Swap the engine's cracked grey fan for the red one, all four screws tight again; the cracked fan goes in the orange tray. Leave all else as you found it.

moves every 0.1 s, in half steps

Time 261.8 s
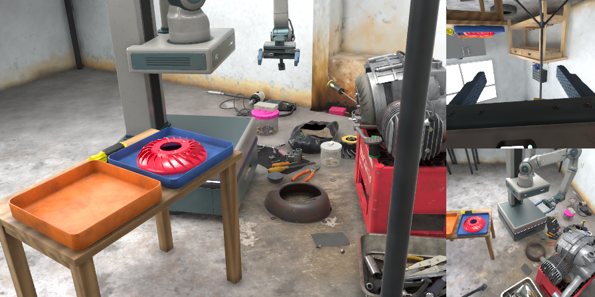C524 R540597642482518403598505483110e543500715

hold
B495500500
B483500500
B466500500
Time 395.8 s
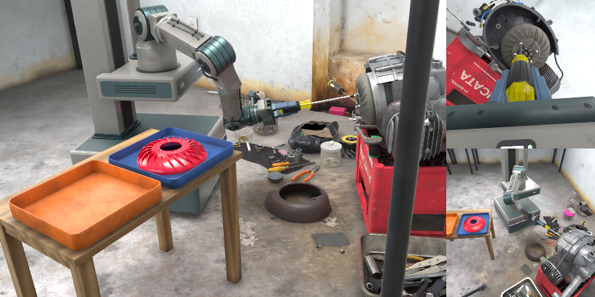C524 R557638648597482486477420445031e489578605

R494500501
R488502503508500499500
R489502501549492492500
R494500501592484486500e444536471
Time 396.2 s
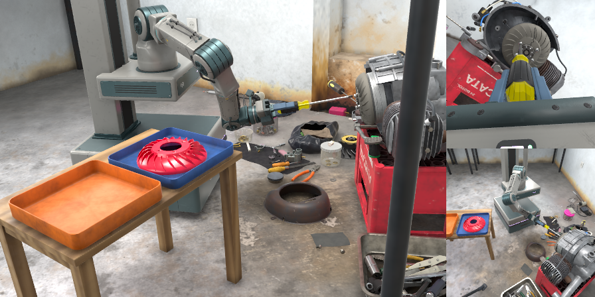C524 R556639649597482485477427436031e487579604

R500498500618478482500
R502498501623476482500e442538477
R502498501624476480500
R499500502624476480500
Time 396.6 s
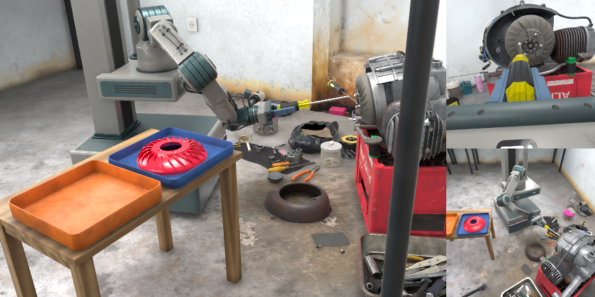C524 R556639649597482485485502401031e475587599

R500498500624476480500
R500498500623476482500
R502498501623476482500
R500500503624476480500e470522497
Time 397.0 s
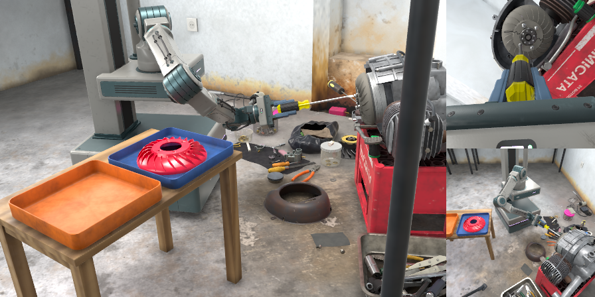C524 R556639649597482485507584446031e463596597

R500500500626476481500e480514500
R500498500624476480500e494502498
R498498499624476480500e501496498
R502500501618476482500e500500500
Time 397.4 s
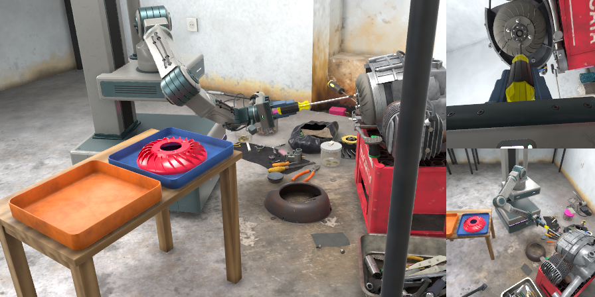C524 R556639649597482485521596520031e462597597

R504498498585484488500
R506498499549492492500e504500501
Re522488502
R502498504e526484502
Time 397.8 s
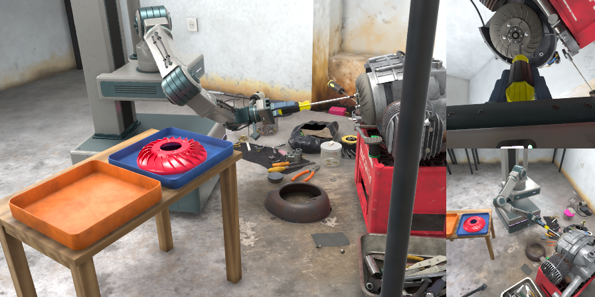C524 R556639649597482484524577559031e462597597

R502498504500498500500e517486501
R504498505
R504498505
R502498507
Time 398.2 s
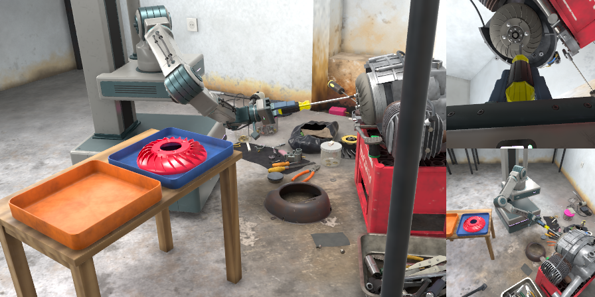C524 R556639649597482484524577559031e464596597

R504496508
hold
R506498499
R505500494
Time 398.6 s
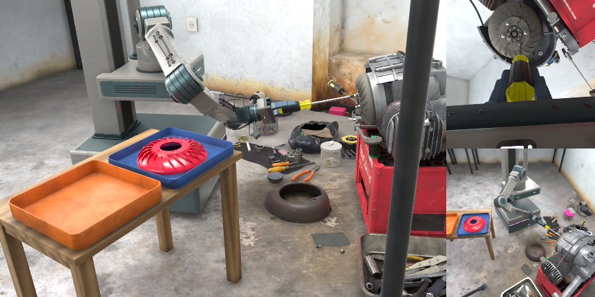C524 R557638650597482485523577559031e465596597

hold
hold
R504498498
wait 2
R504500498455508506500
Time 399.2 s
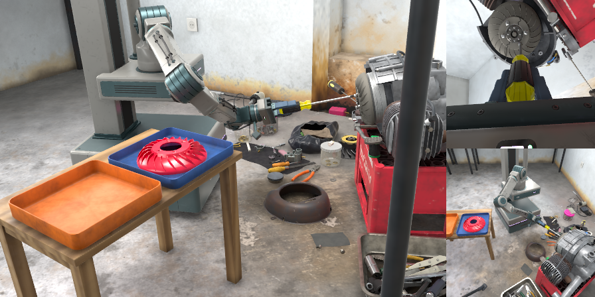C524 R557638650597482485523578558031e465595597

R504502498413516511500
R503502500389522515500
R503502500388522517500
R502502497385522517500
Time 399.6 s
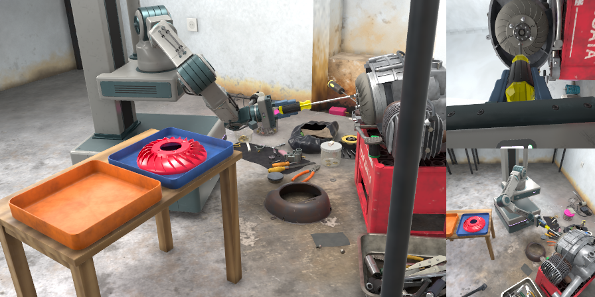C524 R557639650597482485518598496031e474589599

R502502497385522517500
R502500497385522517500
R502500497387522518500
R502500497387522518500
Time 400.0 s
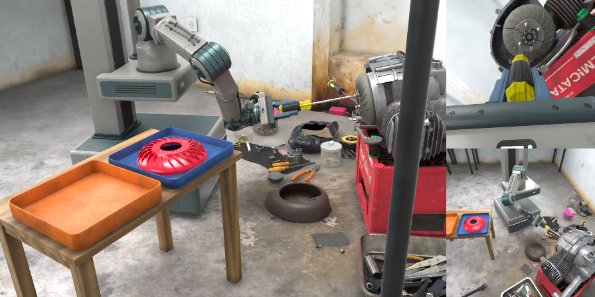C524 R557639649597482485502568426031e486582603

R502500497385522517500e538472519
R502500494385522517500e511490506
R502498494385520517500e491498493
R501498496387522516500e492500494
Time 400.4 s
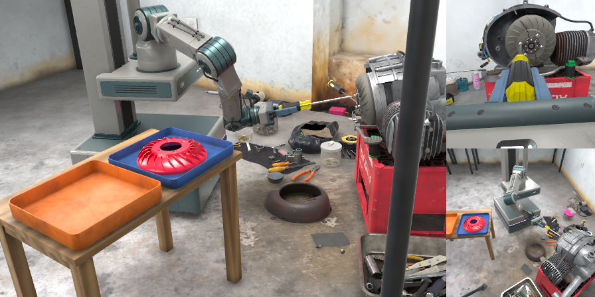C524 R557639649597482486483486402031e490579605

R502496497387522516500e502498501
R501496498387522516500e506492502
R501496498394522516500e498494496
R501496498429514510500e491500493
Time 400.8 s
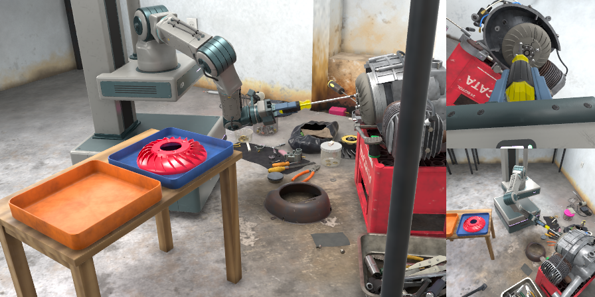C524 R557639649597482485477423441031e490578605

R501498498469506504500
R496500499
R489502501507500498500
R488500503547492491500
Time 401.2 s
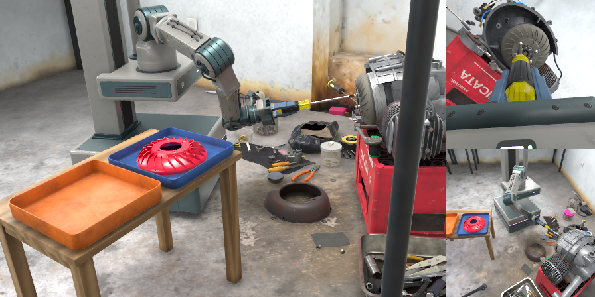C524 R556639649597482485477422442031e488579604

R493500502592482486500
R499498502619478484500
R502500501623476482500
R500498503624476480500e448534482
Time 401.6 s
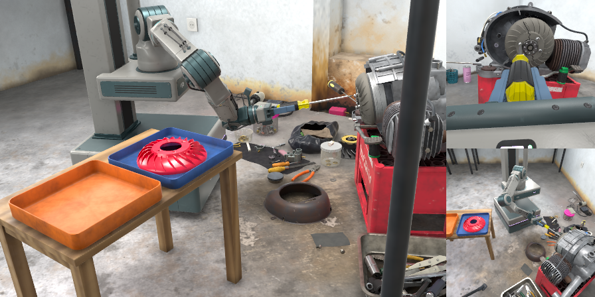C524 R556639649597482485483491402031e478586600

R500498503624476480500
R500498503623474482500
R500500503623474482500
R502498501624476480500e438544492
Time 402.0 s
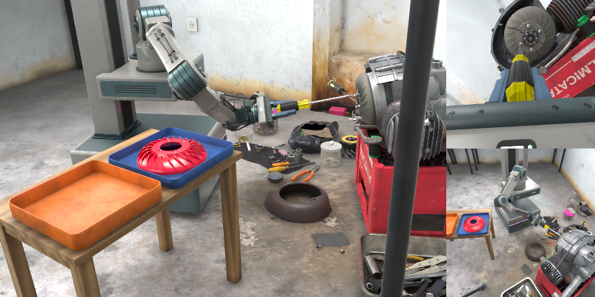C524 R556639650597482486503570429031e467593597

R500498503626476481500e462528496
R500500500625476483500e486510499
R502498501623474482500e498498499
R500498500624476480500e503498500
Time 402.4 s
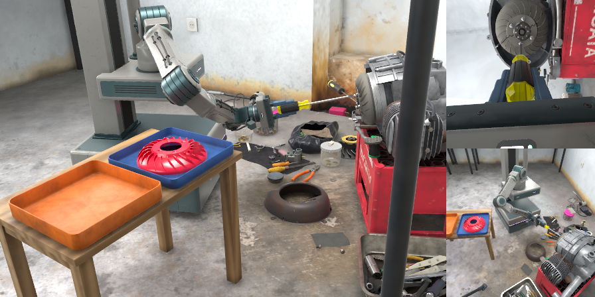C524 R556639650597482486519598509031e462597597

R500498500618478482500e494506501
R503500500585484488500e502502501
R504498498549492492500e514490501
R504500498520496498500
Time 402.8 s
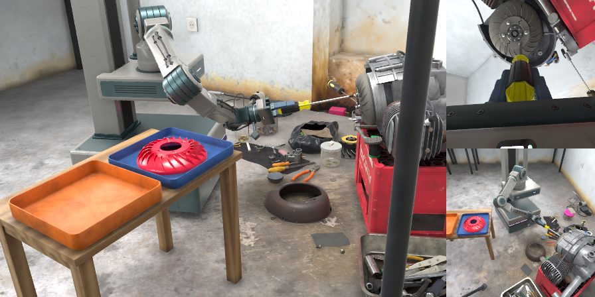C524 R556638650597482485523578558031e463597597

R502500497
hold
R502500494
hold
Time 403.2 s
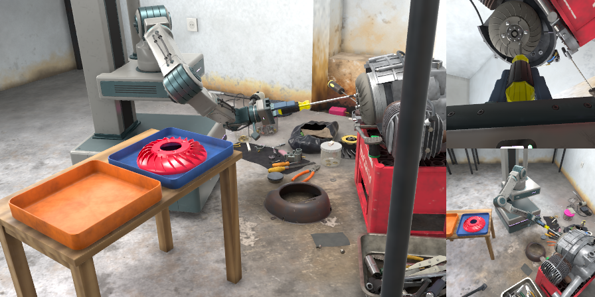C524 R556639649597482486523577559031e464596597

R502502494
R501502496
R499502494
R504500498
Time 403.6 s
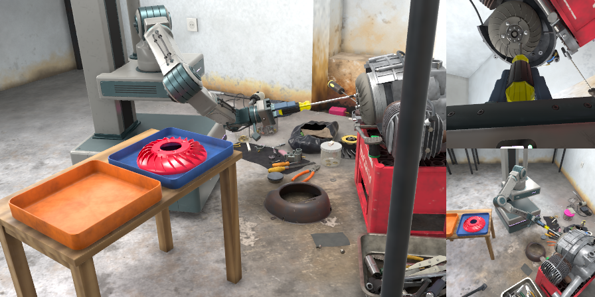C524 R557639649597481487523577559031e464595596

R508498503
hold
hold
hold
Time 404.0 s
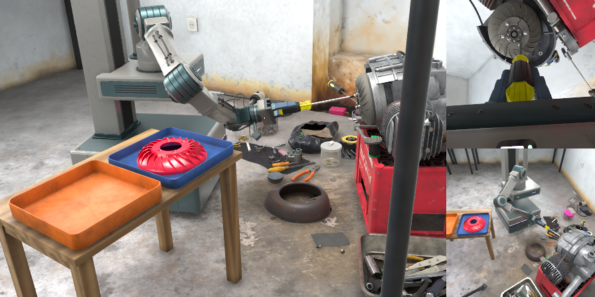C524 R557639649597482486523577559031e464595597

R503498500457510507500
R503500502415518512500
R504500501389522515500
R503502500387522516500
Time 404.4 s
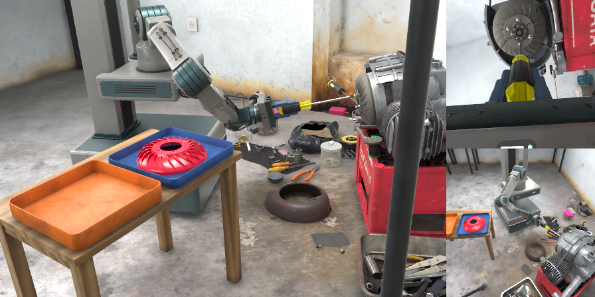C524 R557639650597482486519598506031e471591598

R504500498385522517500
R504500498388522517500
R502500497388522517500e564458525
R502502497388522517500
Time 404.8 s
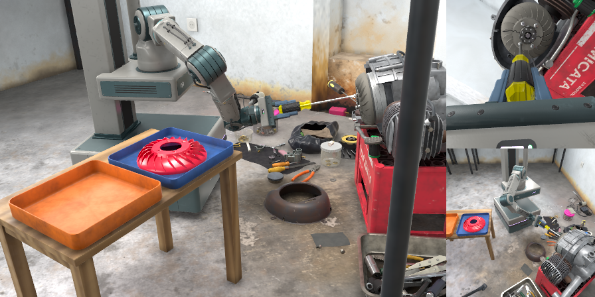C524 R557639649597482485506580441031e482584602

R502500497385522517500
R502498497387522518500e533472516
R502498497387522518500e509490505
R502498497388520517500e495498496
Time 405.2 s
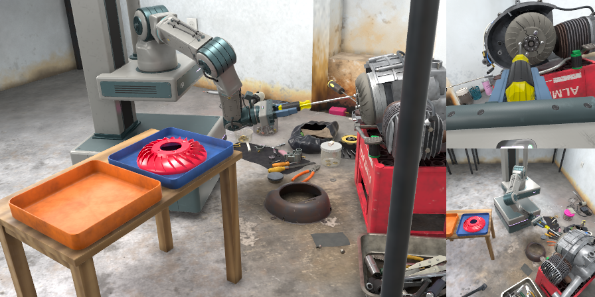C524 R557639649597482485486505401031e490579605

R502498497387522516500e506492502
R502496497388522517500e508490503
R502496497388522517500e502496501
R502496497394520516500e484500488
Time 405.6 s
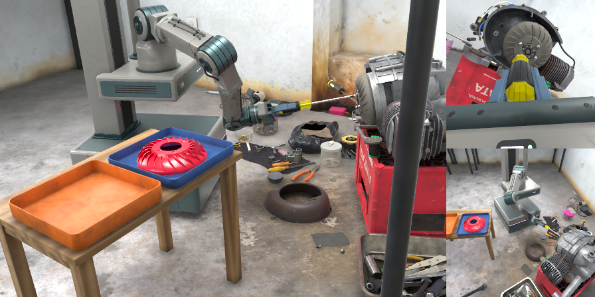C524 R557639648597482486477434429031e491578606

R502496497429514510500
R501498498e491502493
R494500501
R489502501508500499500
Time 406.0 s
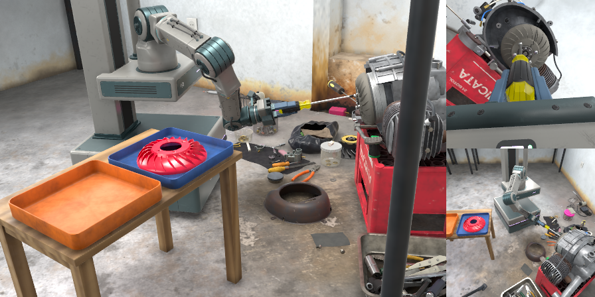C524 R556639648597482486477419446031e489578604

R488502503549492492500
R494500501592484486500
R499498502619478481500
R502498501623476482500
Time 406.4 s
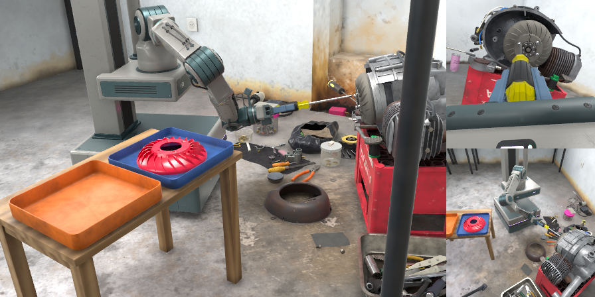C524 R555639649597482485479470407031e480584601

R502500501625474483500e446530481
R502498501624476480500
R499498502624476480500
R500498500624476480500
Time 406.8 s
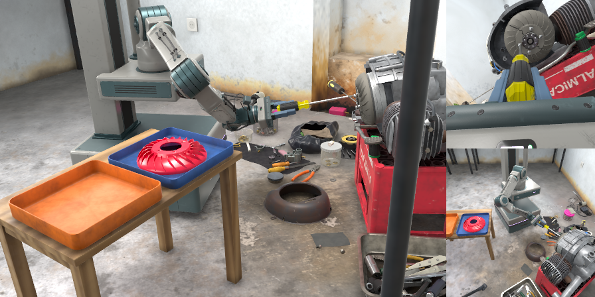C524 R556639649597482485497554416031e469592597

R500498500624476480500
R502500501623476482500e464526497
R500500500623474482500e486508499
R500498500624474480500e494500498
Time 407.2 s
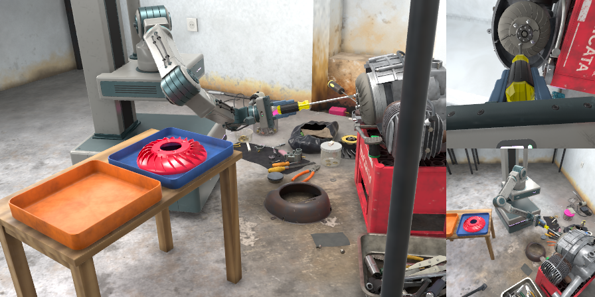C524 R556639649597482486516598487031e462597597

R498500499626476481500e498500499
R500500500619478484500e496502499
R503498500585484488500e507496501
R506498499547492491500e519490502
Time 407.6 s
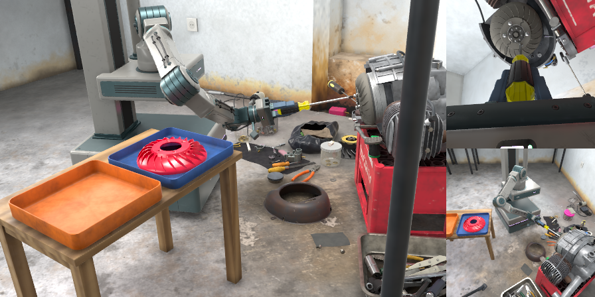C524 R556639649597482485523580555031e461597596

R506498502518496496500
R503498502
R502496504
R504498505
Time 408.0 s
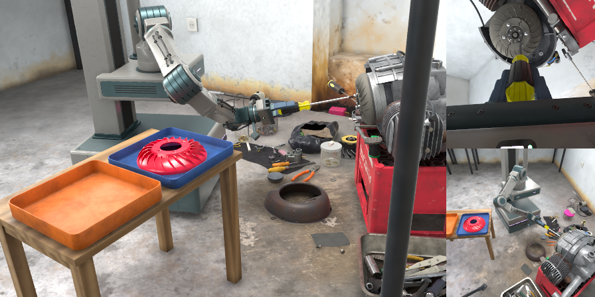C524 R556639649597482485523577559031e463596597

R502498507
R502498507
R504496505
hold
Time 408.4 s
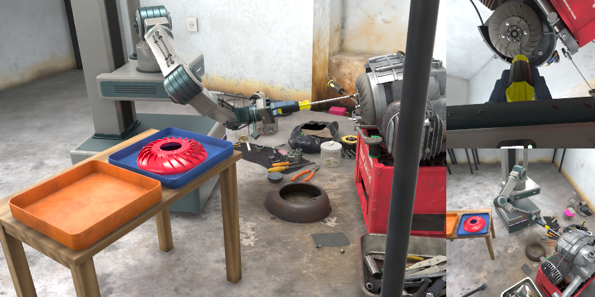C524 R557638650597482485523577559031e464596597

R503498500
R506500495
hold
hold
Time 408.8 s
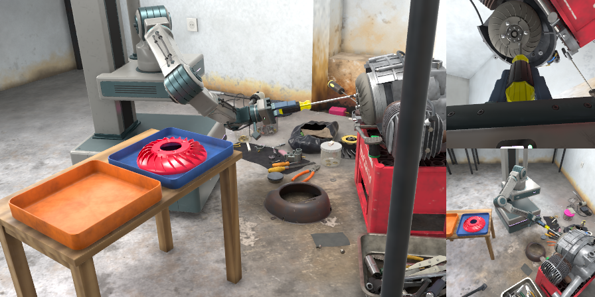C524 R557639650597482485523577559031e464596597

hold
R503500500457508507500
R503502500413516514500
R503502500389522515500
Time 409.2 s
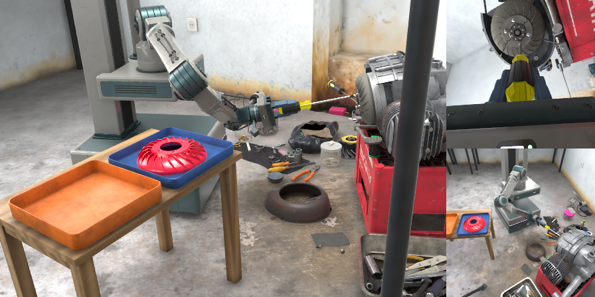C524 R557639650597482485522594525031e468593597

R504502498388522517500
R504502498387522518500
R502502497385522517500
R502502497385522517500e567452524
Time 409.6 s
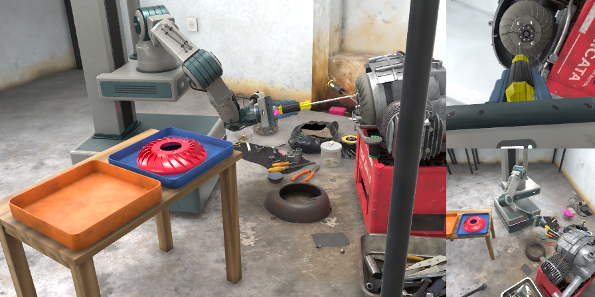C524 R557639650597481485509586449031e479586601

R502502497387522518500
R502500497387522518500e558462530
R504500495385522517500e533474516
R502500494385522517500e510486503
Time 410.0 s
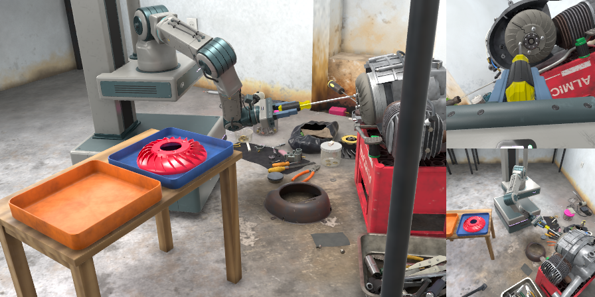C524 R557639649597481486490525404031e490579606

R502498494388522517500e500492497
R501498496388522517500e503496502
R502496497387522516500e497498498
R502496497387522516500e494500495
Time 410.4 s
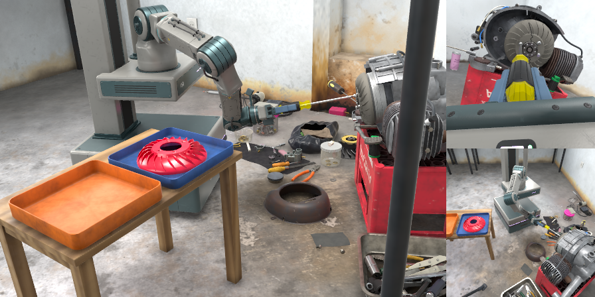C524 R557639649597482486479458412031e490578606

R502496497394520516500e489504494
R502496497429514510500
R501498498e495500496
R494500501e491508495
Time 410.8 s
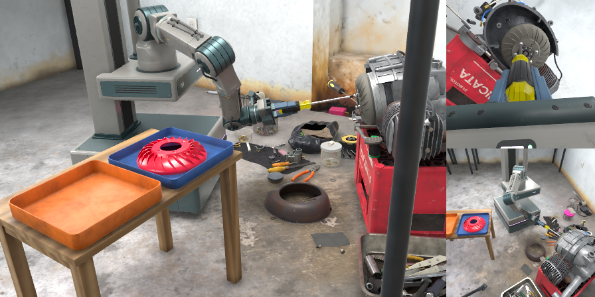C524 R557639648597482486477419446031e489578605

R489502501507500498500e489510494
R488500503547492491500e471520485
R495500504592484486500e448534475
R500498503619478484500
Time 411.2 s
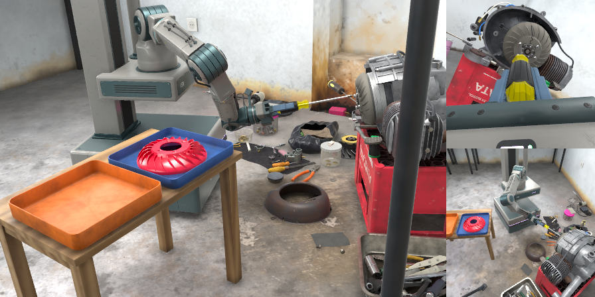C524 R555639649597482485478450416031e483582602

R500498503623476482500e446534478
R500498503624476480500
R500498503624476480500
R500498503624476480500
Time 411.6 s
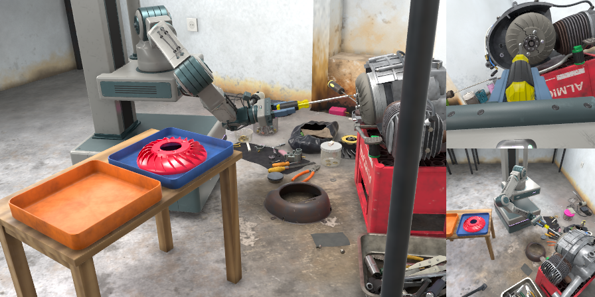C524 R556639649597482485489524403031e472590598

R500498503623476482500
R500498503623474482500
R502498501624474480500e471520498
R500500500626476481500e490508500
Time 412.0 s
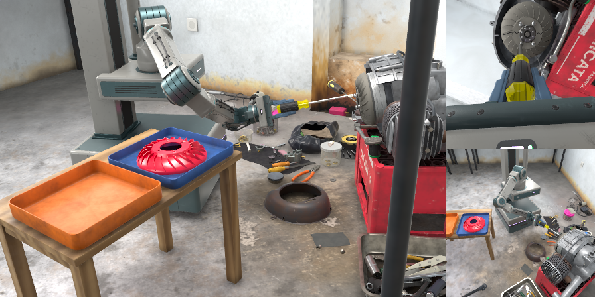C524 R556639650597482485513593466031e462597597

R502498501625476483500e497502500
R500498500623476482500e500498500
R500500500618478482500e504496501
R503500500585484488500e514490501
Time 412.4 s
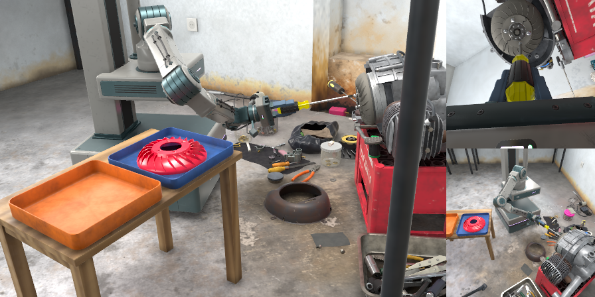C524 R556639650597482485523585547031e462597597

R504500498549492492500
R504498498518496496500
R502500497
R501498496
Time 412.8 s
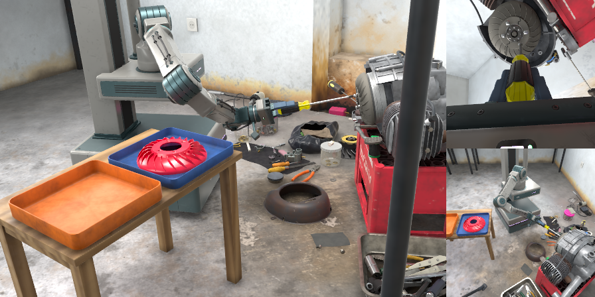C524 R556639650597482486523577559031e463596597

R502500494
hold
R502500494
R502500494
